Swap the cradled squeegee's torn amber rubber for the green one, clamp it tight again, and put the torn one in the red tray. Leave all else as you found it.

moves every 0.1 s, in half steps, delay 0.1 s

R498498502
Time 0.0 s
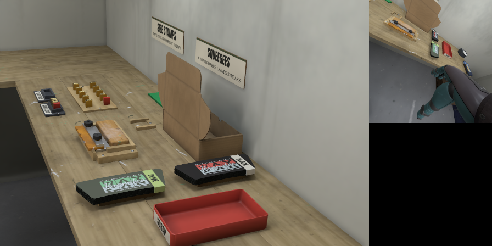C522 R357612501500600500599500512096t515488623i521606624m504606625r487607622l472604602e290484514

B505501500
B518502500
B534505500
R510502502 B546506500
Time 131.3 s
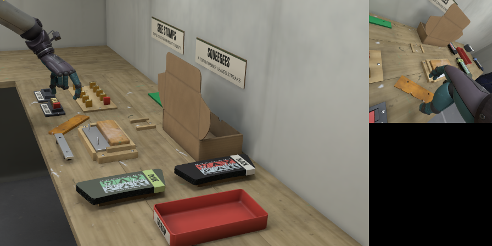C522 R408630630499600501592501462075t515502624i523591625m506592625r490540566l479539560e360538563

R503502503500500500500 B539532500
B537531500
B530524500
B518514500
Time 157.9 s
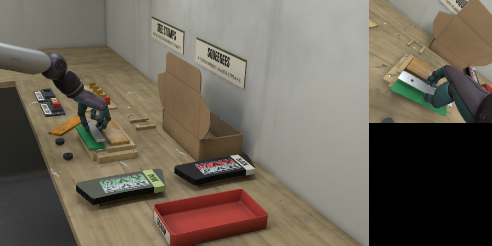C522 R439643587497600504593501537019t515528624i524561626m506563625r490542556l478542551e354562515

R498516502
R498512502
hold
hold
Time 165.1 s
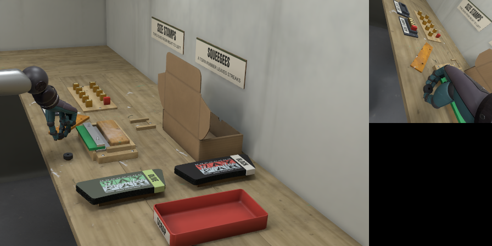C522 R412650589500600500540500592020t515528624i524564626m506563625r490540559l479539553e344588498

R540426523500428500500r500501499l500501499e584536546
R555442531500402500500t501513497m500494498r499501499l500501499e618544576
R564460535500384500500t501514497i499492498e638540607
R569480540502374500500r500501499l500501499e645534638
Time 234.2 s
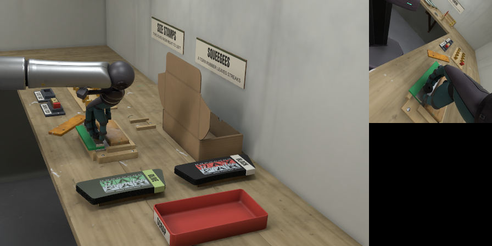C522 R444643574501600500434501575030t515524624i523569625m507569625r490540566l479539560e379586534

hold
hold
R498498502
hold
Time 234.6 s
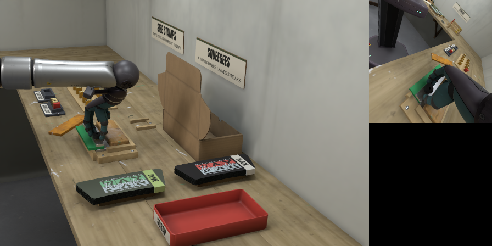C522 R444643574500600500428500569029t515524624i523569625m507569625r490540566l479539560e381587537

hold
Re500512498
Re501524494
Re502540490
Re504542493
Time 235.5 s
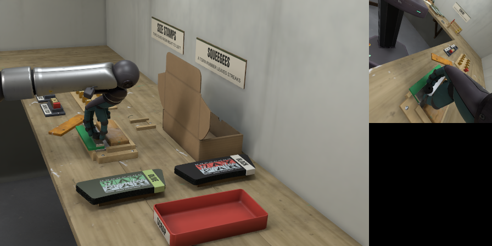C522 R443643574500600500428500570029t515524624i523569625m507569625r490540566l479539560e382596535

hold
hold
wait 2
R498498502500502498500t500505500i500495500m500495500
R495498503500506498500
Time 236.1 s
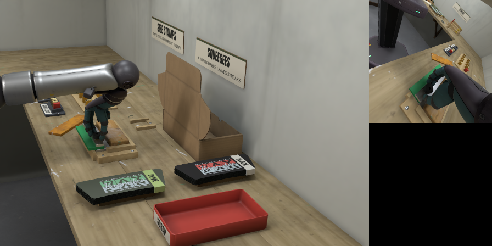C522 R444643574500600500428500570029t515525624i523569625m507568625r490540566l479539560e382599535

R495496503500522498500t500505500i500495500m500495500e487486475
R495498503500544500500t499500500i500499500m499499500
R498498502500580500500t500506498i500498499m499497498r500500499l500500499
R498500500500610500500t501512497i499496499m499495498r500500497l501500498e427502395
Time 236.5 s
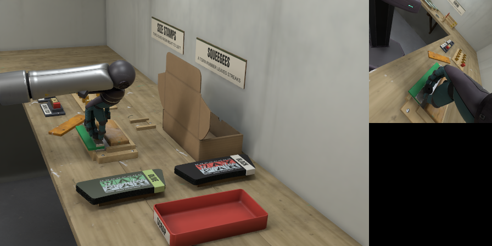C522 R443643575500600500440501580023t514527625i524565626m506565626r490540566l479539560e380598531

R498498500502632498500t503515496i499493498m500494498l501500497
R496498501502640498500r500500497e398482389
R496496501502642498500t504514496i499492497m500494498r500500497l501500497
R496496501502638498500r500500497e406424434
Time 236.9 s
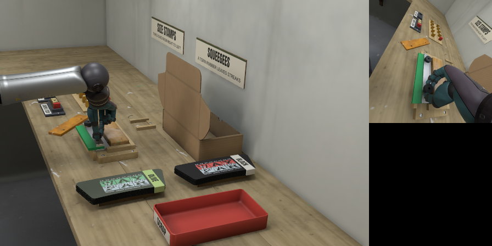C522 R443643574500600498509502600019t513530624i524565625m506563625r490540563l479539557e367596513

R495498503503628497500i499492498r500500497l500500498
R495498503503618497500r500500497l500500498e442376495
R497498503503608497500
R497498503503600497500t505514496r499501498l500501498
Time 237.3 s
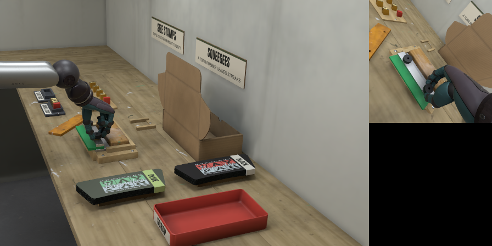C522 R443643574499600499573501568019t514530624i524565625m506563625r491540559l479539554e353581505

R497500505500596498500e492330605
R497500505500594498500e502324652
R497500503500598498500r500501499l500501499e510336691
R498498502500602498500e514374690
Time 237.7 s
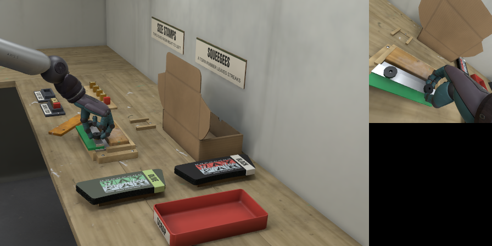C522 R443644574499600500598501520019t513530624i524564625m506563625r490541558l479540552e351555519

R498496502500610498500
R500496502498622498500i498492498r500501499l500501499
R500496502498634498500e552502604
R500496502497640497500
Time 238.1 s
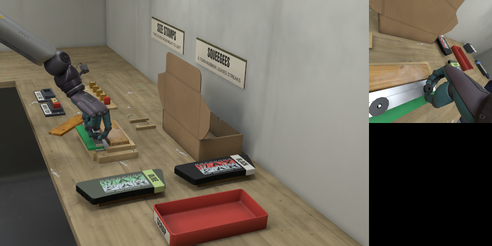C522 R443643574499600501590501457019t514530624i524564625m506563625r490542556l478541551e354538547

R500496502496644499500
R500496502498644500500e580560572
R498498502498644500500
R498498502498644502500e581584551
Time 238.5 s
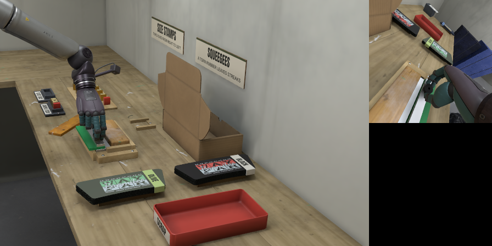C522 R443643574501600501531501405019t514529624i523564625m506562625r490542556l478542551e365544560

R498498502498644502500t505514496m500496498r500501500
R498498502500646502500
R498498502500628502500e556584535
R498498502500584502500
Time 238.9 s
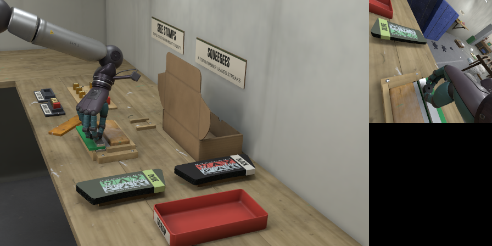C522 R443643574501600500451501413019t515529624i523564625m506562624r490543556l478542551e377557568

R498496502500542502500
hold
Rt503510498i499493498m500498500
Rm500499500
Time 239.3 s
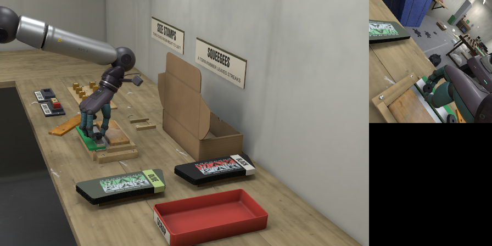C522 R443643575500600500429500429019t516529624i523565626m506562624r490543556l478542551e381564571

Rt502509498i499494498
R498498500500498500500t501504499i500497499
R498498500500494500500t500499500i500501500m500500499
R498498500500458500500t500497500i500503500m500503500
R498498500500414500500t500497500i499503500m500504500
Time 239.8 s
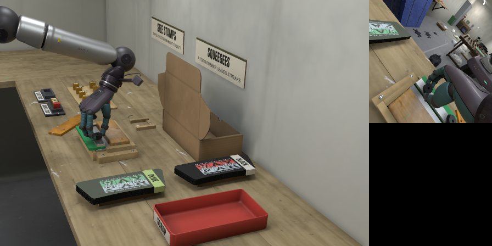C522 R443643575500600500431500428022t516528624i524566626m506563625r490543556l478542551e381564571

R496498499500376500500e445418488
R497498497500358500500i500501500
R496498499500352500500m500501500r500499502l500499502
R498498500498352500500m500502500r500497504l500499503e423418452
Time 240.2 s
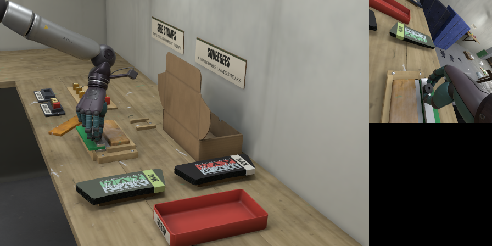C522 R443643574500600500492500400027t516525624i523569626m506567625r490543556l478542551e374552569

R498498502498352500500r500498506l501498506
R496498501500352500500r500499504l500499504
R496498501500350500500l500500502e428456422
R494498501500352500500r500500502l500500502
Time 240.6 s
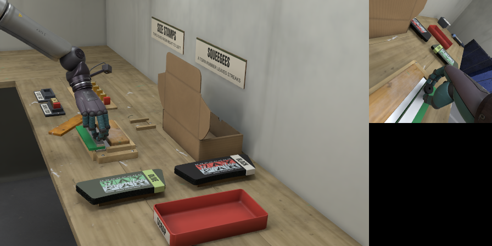C522 R443643575500600500570500428029t516525624i523569626m506569625r490540562l478540556e361540561

R496498499500366498500
R496498499500384498500r500500502e466526379
R500498498502398498500t499500500r500500502l500500502
R500498498502404498500e485594332
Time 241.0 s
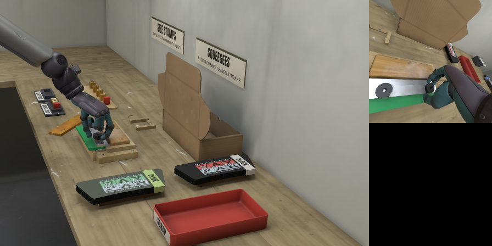C522 R443644575499600499600501495029t516525624i523569626m506570625r490540564l478540558e352537546

R502494498502406498500l501500501
R501492496503406497500r500500501
R501492496503402497500e506674366
R499494496502394498500e519682400
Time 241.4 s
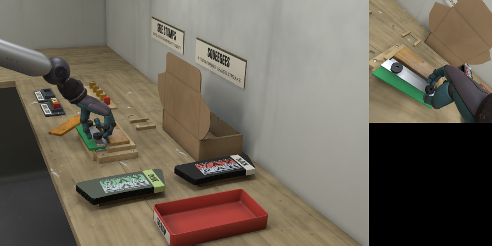C522 R443644575499600499588501547029t515525624i523569626m506569625r490540566l479540559e351555519

R498496498500386498500
R498498498500374498500e558652487
R498500500500362498500
R498500502502354500500
